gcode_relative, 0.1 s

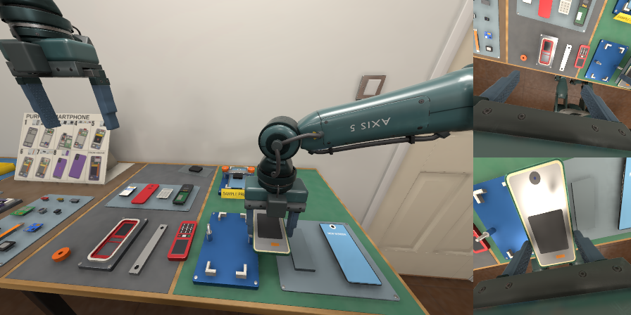R 373 -45 919, 0 -1 -100, -1 -100 1, 74. L 389 316 1144, 0 0 -100, 0 -100 0, 110. Base. Camera 121 7 1208, 90 7 -43, 8 -100 0

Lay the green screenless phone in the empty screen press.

T1 G91 G1 X-0.4 Y20.7 Z-0.3 A0.0 B0.0 C0.0 S63.8
